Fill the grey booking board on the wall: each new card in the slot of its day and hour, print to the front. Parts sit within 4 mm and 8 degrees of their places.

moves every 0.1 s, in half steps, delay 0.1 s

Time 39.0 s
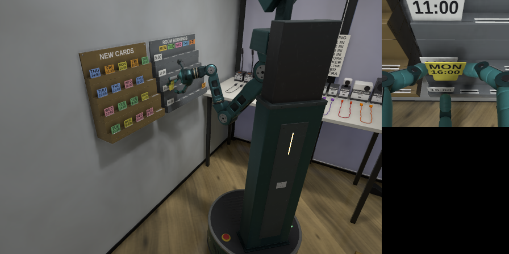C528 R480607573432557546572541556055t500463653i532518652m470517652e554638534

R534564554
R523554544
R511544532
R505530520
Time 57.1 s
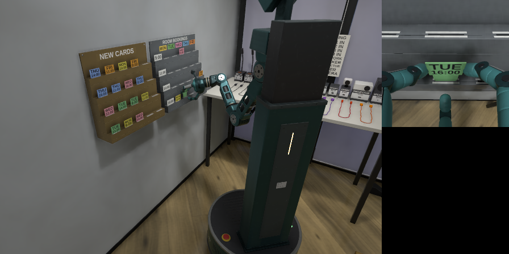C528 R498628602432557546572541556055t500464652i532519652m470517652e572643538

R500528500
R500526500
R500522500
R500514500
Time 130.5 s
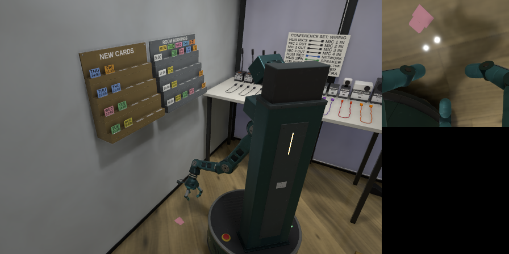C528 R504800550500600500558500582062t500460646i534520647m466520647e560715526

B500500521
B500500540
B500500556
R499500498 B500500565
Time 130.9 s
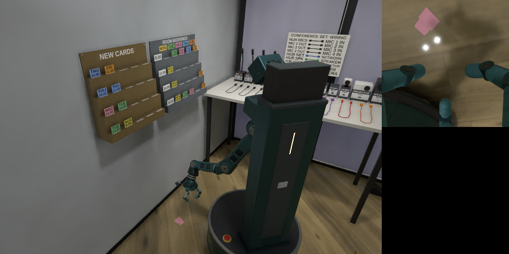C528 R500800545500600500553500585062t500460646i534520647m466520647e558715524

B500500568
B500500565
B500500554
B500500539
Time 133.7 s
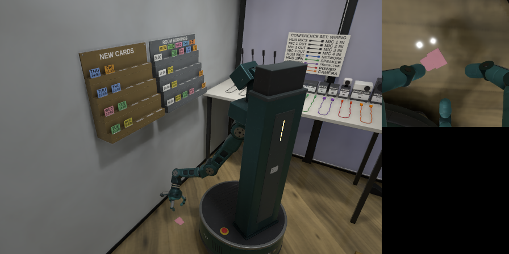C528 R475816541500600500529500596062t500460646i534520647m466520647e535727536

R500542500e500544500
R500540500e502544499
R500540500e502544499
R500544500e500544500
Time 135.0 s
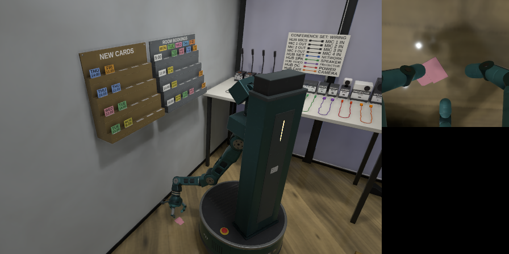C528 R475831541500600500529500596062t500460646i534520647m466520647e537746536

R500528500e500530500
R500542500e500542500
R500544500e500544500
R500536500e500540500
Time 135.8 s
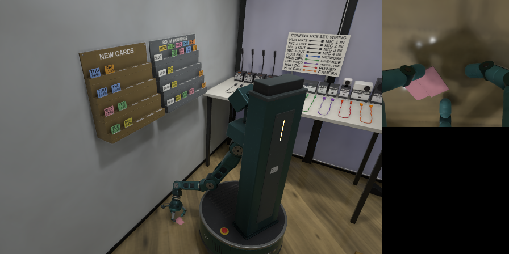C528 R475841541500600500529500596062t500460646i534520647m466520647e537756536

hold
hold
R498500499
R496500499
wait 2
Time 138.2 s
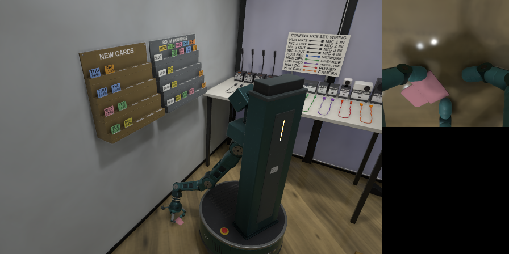C528 R475845540500600498530502595053t500463642i529517641m471517641e533754537

Rt500503500i499499499m501499499
Rt500503500m501499499
Ri499500499
Rt500504499m501499498
Ri499500498
hold
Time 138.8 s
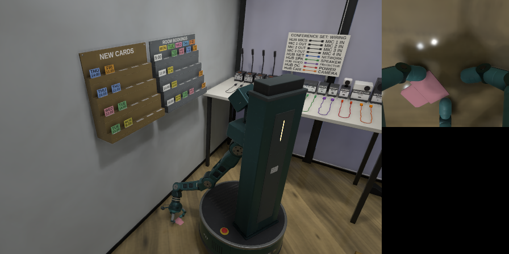C528 R475845540499600498530502595051t500463641i527516640m472516640e533754537

Rt500505499i499499499m502499499
R503498503i499499499m503498498
R503488503t500506499
R502480501t500505498i499499499m504497498
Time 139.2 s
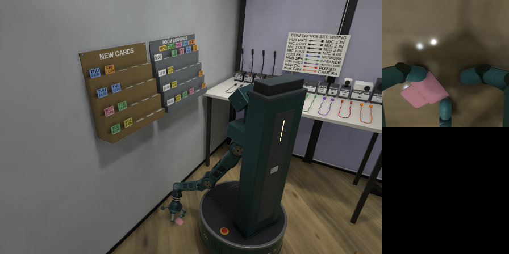C528 R475845541499600499530501595051t500463641i526515638m471517639e533754537

R498476499
R500486500
hold
hold
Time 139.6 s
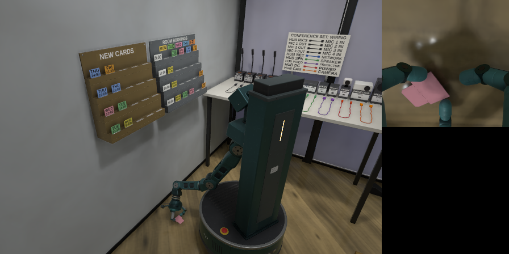C528 R475841541500600500530500595050t500464641i526515637m470517639e536756536

hold
R500494500
R500482500e500482500
R500464500e500464500
R498452499e500452500
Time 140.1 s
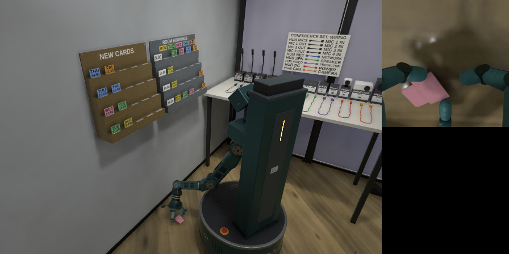C528 R475840541500600500530500595050t500464641i525515637m470517639e537755536

R500452500e500456500
R500460500e498456501
R502474501e498466501
hold
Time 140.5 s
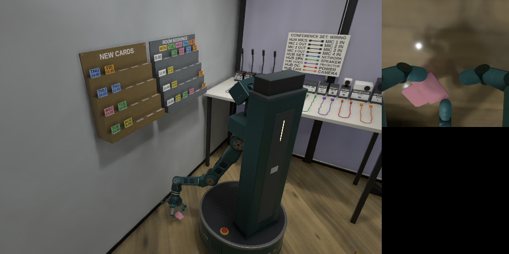C528 R475830541500600500530500595050t500464641i525515637m470517639e537746536

Rm505498498
Rm505499498
Rm505499498
Rm505499498
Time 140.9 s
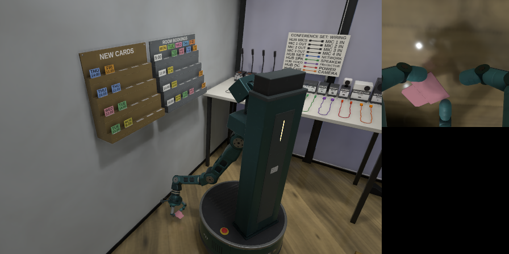C528 R475829541500600500530500595050t500464640i525515637m470517639e536744536

R504500507500494500500m506499498
R513500520502482501500m506499498
R520498533501472502500m506499498
R525500536501468502500m506499498
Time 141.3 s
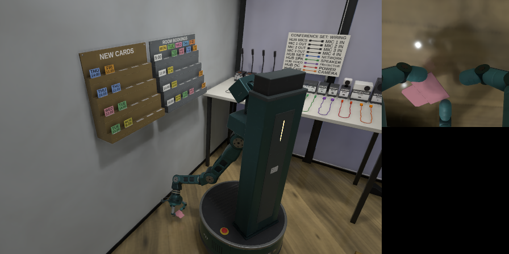C528 R476829543500600500525500597050t500464640i525515637m470517639e536743537

R526500539501468502500m506499498
R526500539501468502500m506499498
R526498541501466502500m506499498
R528498541502466501500m506499498
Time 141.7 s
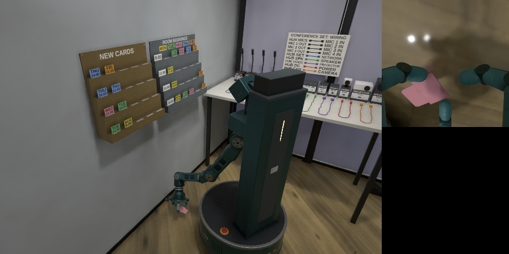C528 R481829551497600501502499600050t500464640i525515637m470517639e536743540

R528500539504468501500m506499498
R528500539501468502500m506499498
R530500540501468502500m506499498
R529498542501468502500m506499498
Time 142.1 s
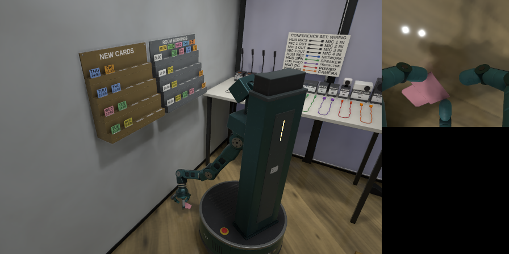C528 R487829559495600501479498598050t500464640i525515637m470517639e536741544

R530500540501468502500m506499498
R530500540501468502500m506499498
R532500541501466502500m506499498
R532498541501466502500m506499498
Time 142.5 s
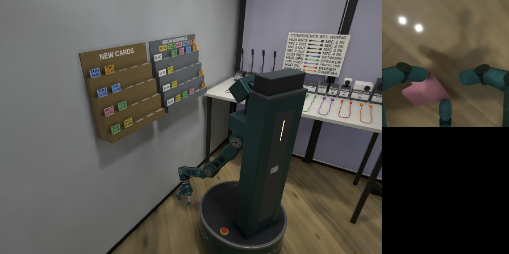C528 R493829568492600500457497590050t500464640i525515637m470517639e537740548

R532498541499468502500m506499498
R532500541499468502500m506499498
R532500541499468502500m506499498
R534500539501468502500m506499498
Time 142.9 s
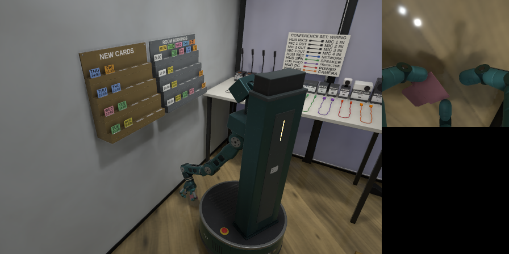C528 R499828576490600498437496577050t500464640i525515637m470517639e537739552

R534500539501468502500m506499498
R534500539499466504500m506499498
R534498541499466504500m506499498
R536498540499468502500m506499498
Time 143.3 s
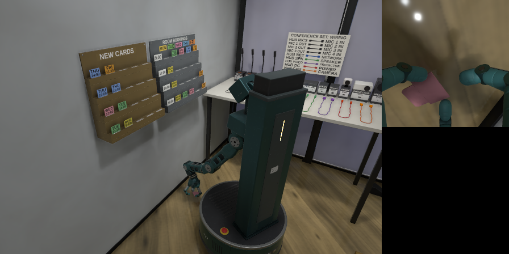C528 R506828584489599495421494561050t500464640i525515637m470517639e539738556

R522496531496476505500m506499498
R492492512492488514500m506499498
R466488496487500523500m506499498
R457486492486506527500m506499498
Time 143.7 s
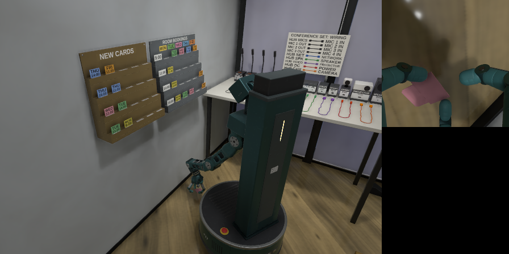C528 R510827590484598489412491546050t500464640i525515637m470517639e540736560

R457484490484508527500m506499498
R462484487484506527500m506499498
R465486486484506527500m506499498
R467486486486506527500m506499498
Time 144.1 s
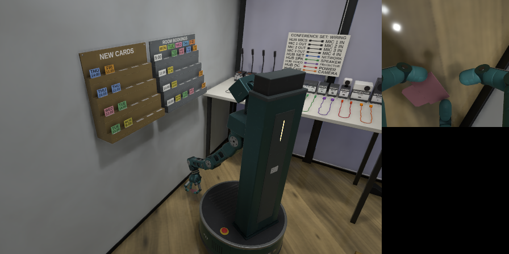C528 R501824588466592480417480552050t500464640i525515637m470517639e541736562

R469486485486506527500m506499498
R472486483486506527500m506499498
R475488480486506527500m506499498
R477488479485506529500m506499498
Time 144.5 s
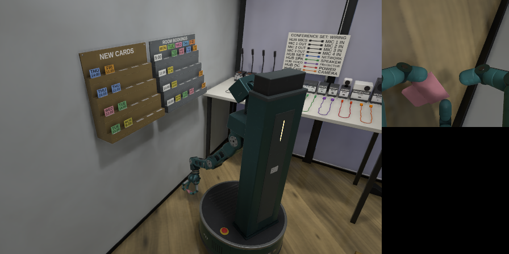C528 R494821584448581473424471558050t500464640i525515637m470517639e543736563

R479488479485506529500m506499498
R481488478488506528500m506499498
R486488475488506528500m506499498
R489488474488506528500m506499498
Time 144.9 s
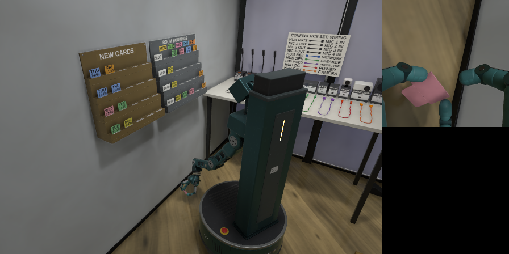C528 R489818580432566468433463564050t500464640i525515637m470517639e546738563

R491488472487506530500m506499498
R494490469487506530500m506499498
R499490466488506528500m506499498
R502490465490506528500m506499498
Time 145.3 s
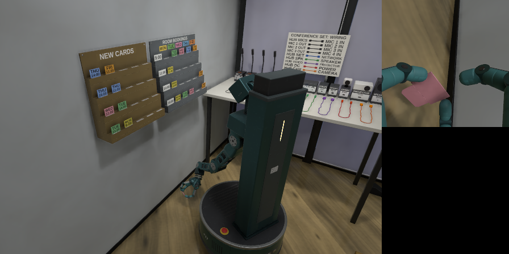C528 R487815574419548466444456570050t500464640i525515637m470517639e550740560

R505492468491504524500m506499498
Rm506499498
R501498496m506499498
Rm506499498
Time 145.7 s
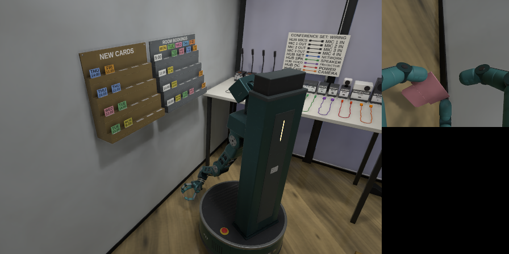C528 R487813568412533466453453575050t500464640i525515637m470517639e553743557

R500500500500500500500m506499498
R500504500m506499498e501504498
R500516500m506499498e501516498
R500534500m506499498e500532500
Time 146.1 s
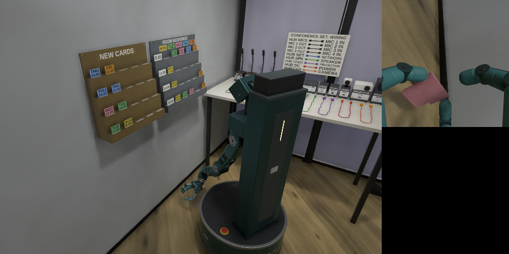C528 R487814568412533466453453575050t500464640i525515637m470517639e553743557

R500546500m506499498e496540505
R499550502m506499498e495540511
R499546502m506499498e499542504
R500534500m506499498e505548489
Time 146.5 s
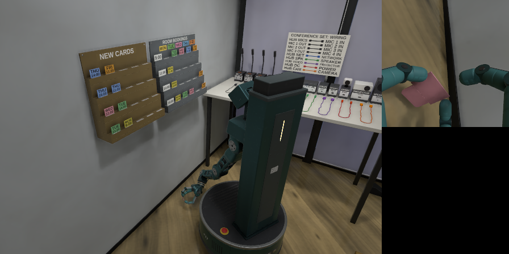C528 R487823568412533466453453575050t500464640i525515637m470517639e553750558

R501518498m506499498e506532487
Rm506499498
Rm506499498
R500500500m506499498
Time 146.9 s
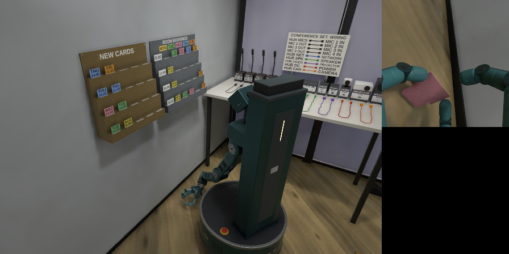C528 R487826568412533466453453575050t500464640i525515637m470517639e553756557

Rm506499498
R502502501t500503499m506499498
R510508503i501500500m505499498
R519516508i501501500m504499498
R530514513t500502499m503499499
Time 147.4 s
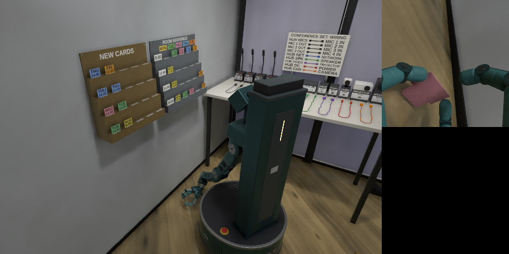C528 R488827568412533466453453575050t500464640i525515637m470517639e553756558

R539510516i502501501m503499499
R546506515m503499499
R544506515m502499499
R530506511
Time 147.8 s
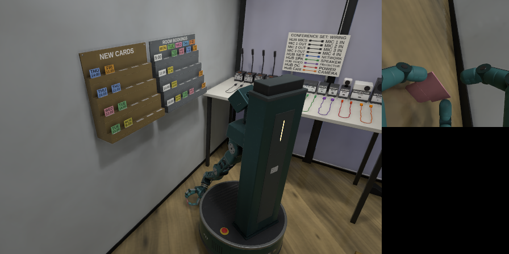C528 R495829571412533466453453575052t500464640i527516638m470517639e555753563

R517504507
R508504502t500502499
Ri500500499
R500500500t500502498i500500498m501499498
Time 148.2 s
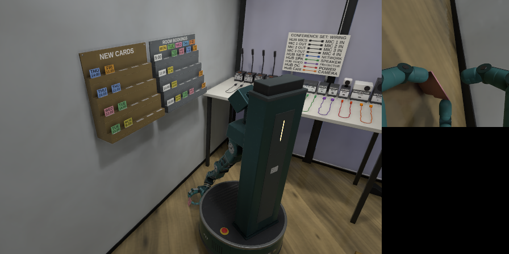C528 R500830573412533466454453575049t500466639i528516638m471517638e556751568

Rt500501500i501500500m501500500
hold
Rt500499503i502501503m498501503
Rt500496506i504502506m496502506
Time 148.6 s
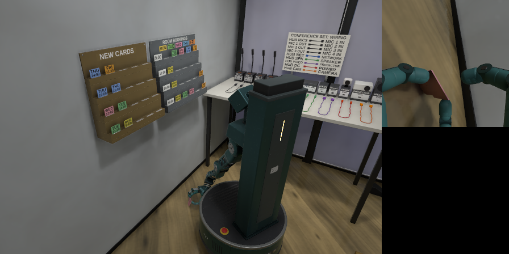C528 R500830573412533466453453575048t500467639i528516638m472516638e556750568

Rt500495506i506503508m494503508
Rt500495505
Rt500496503
hold
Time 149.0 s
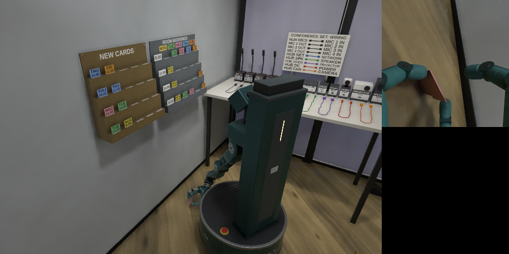C528 R500830573412533466453453575060t500462645i534519645m466519645e556750568

Rt500499500
hold
hold
hold
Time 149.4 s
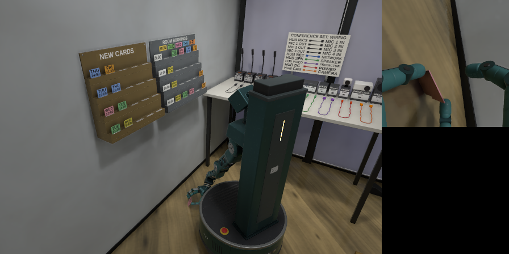C528 R500830573412533466453453575063t500460647i534520646m466520646e556750568

hold
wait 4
R500490500e500490500
R500474500e500474500
R500456500e504470485
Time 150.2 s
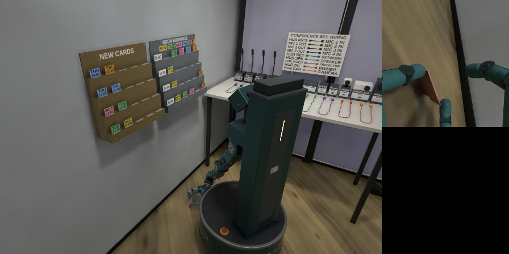C528 R500829573412533466453453575063t500460646i534520646m466520646e556750568

R501446498e515484456
R501444498e515486454
R501452498e508470479
R500458500e499456502
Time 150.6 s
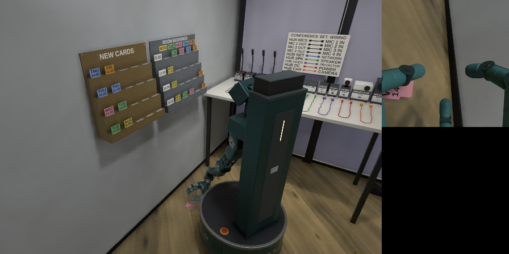C528 R500818573412533466453453575063t500460646i534520646m466520646e558745562

R500468500e489436532
R500480500e483434551
hold
hold
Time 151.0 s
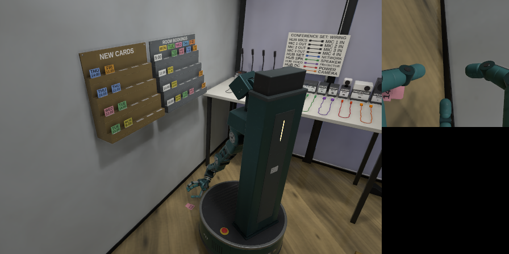C528 R500812572412533466454453575063t500460646i534520646m466520646e556734567

hold
hold
R499502502506494500500
R499504504511488499500
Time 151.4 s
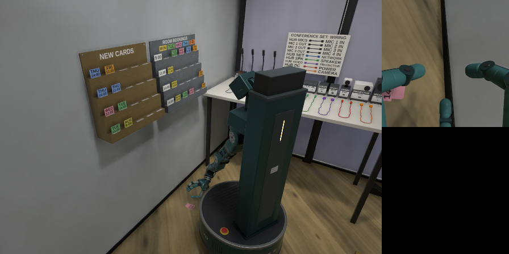C528 R500813572412533466453453575063t500460646i534520646m466520646e556733568

R498504506517480499500
R498506508523476498500e487500496
R495506509526472497500e486504490
R497508510526470497500e486502492
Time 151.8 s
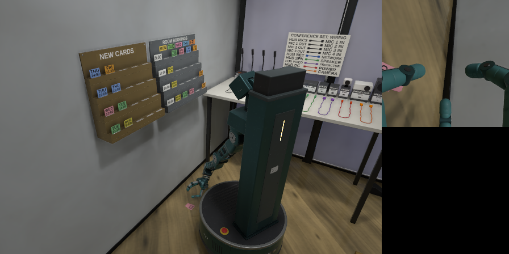C528 R500814573418539458443444560063t500460646i534520646m466520646e554732569

R497506512526470497500e482498497
R497508512526472497500e483498493
R495508509526472497500e483500493
R495508509526470497500e484502491
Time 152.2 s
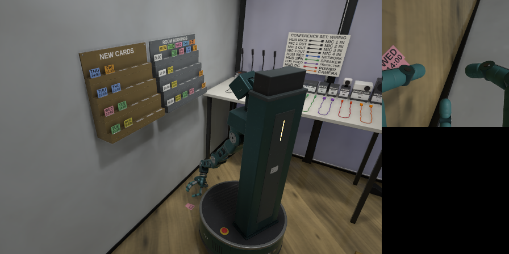C528 R499816575428549450432436535063t500460646i534520646m466520646e550732567

R495508509524470497500e482502489
R495508509524470497500e484502489
R495508509524470497500
R495508509524470497500
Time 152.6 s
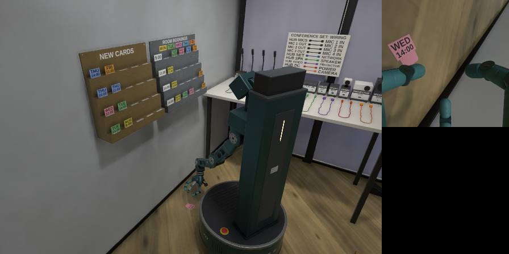C528 R499818577441559445426434508063t500460646i534520646m466520646e547732565

R495508509524470497500
R495508509526470497500
R497508510526470497500
R498508508524470497500
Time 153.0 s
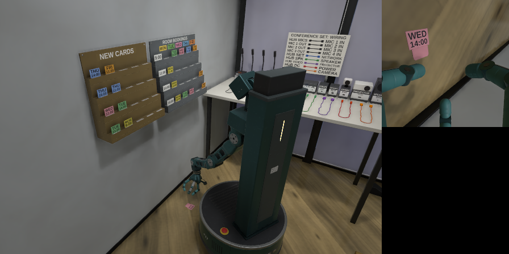C528 R498820579455570445425436480063t500460646i534520646m466520646e544733562

R498508508522470496500
R498508508523470498500
R498508508523470498500
R496508507524470497500
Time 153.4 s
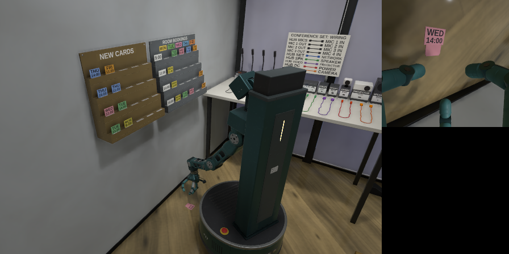C528 R498822581467580449432443455063t500460646i534520646m466520646e542734558

R496508507524470497500
R496506507524470497500
R494506507524470497500
R493506508524470497500
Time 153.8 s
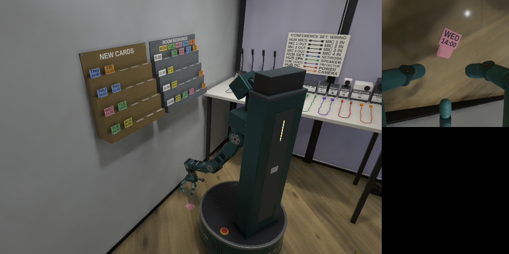C528 R498823583480588458443454432063t500460646i534520646m466520646e542736553

R493506508524472495500
R491506510526472495500
R490506512526470497500
R490504514526470497500
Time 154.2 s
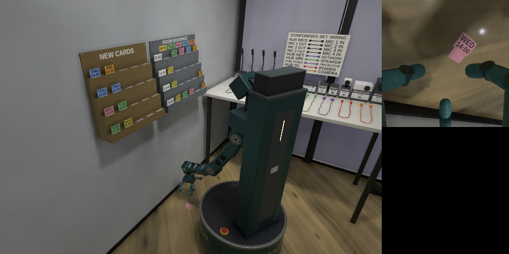C528 R496825585490595471458470415063t500460646i534520646m466520646e541738548

R488504513524472497500
R488504513524472495500
R487504515526472497500
R485502516526472497500
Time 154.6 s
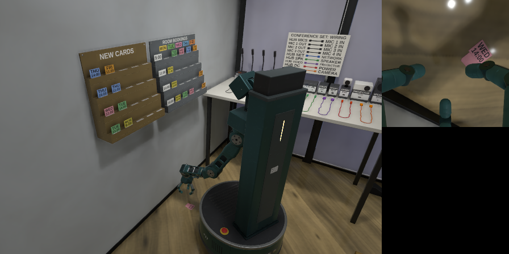C528 R494826588498599487476487404063t500460646i534520646m466520646e541739545

R486502513520476497500
R489500509513482498500
R494500505506490500500
hold
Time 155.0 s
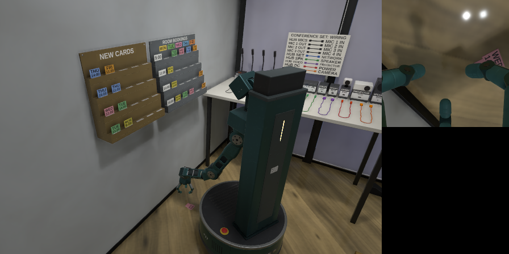C528 R491826591500600499492499400063t500460646i534520646m466520646e540740542

hold
B499500500
B491500500
B476500500
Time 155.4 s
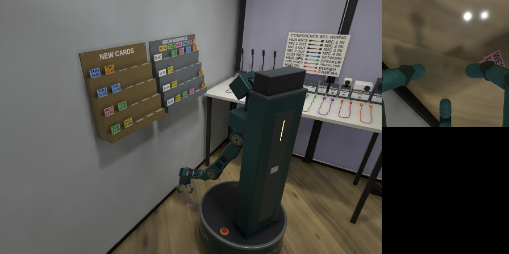C528 R492826591500600499492499400063t500460646i534520646m466520646e541740542

B459500500
R501498498502500501500 B448500500
B446500500
R500500500 B451500500
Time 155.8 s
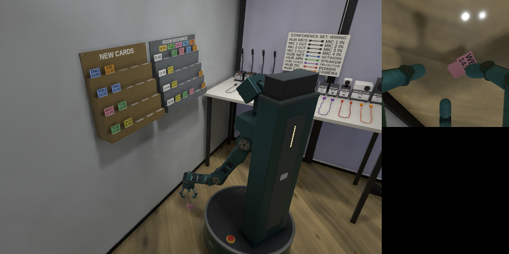C528 R500826576500600500492500400063t500460646i534520646m466520646e547740529

B464500500
B481500500
hold
hold
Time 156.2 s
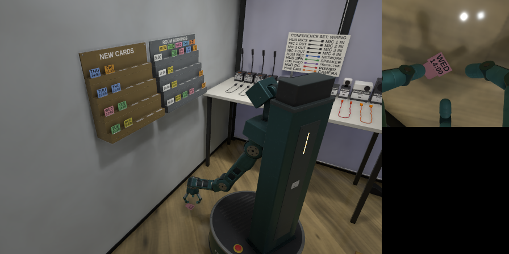C528 R506826565500600500492500400063t500460646i534520646m466520646e555740515

hold
hold
hold
hold
R500506500e500506500
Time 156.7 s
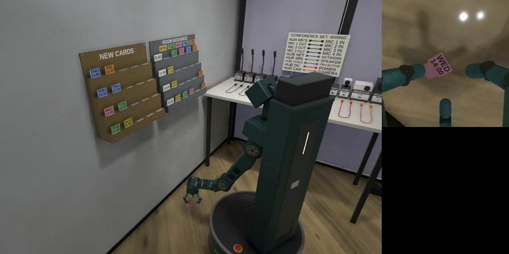C528 R506826565500600500492500400063t500460646i534520646m466520646e555740515

R500520500e500520500
R500534500e500534500
R500536500e500538500
R500524500e501528498
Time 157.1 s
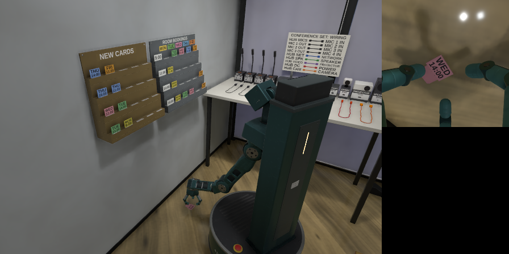C528 R506831565500600500492500400063t500460646i534520646m466520646e555743516

R500510500
hold
hold
R500504500
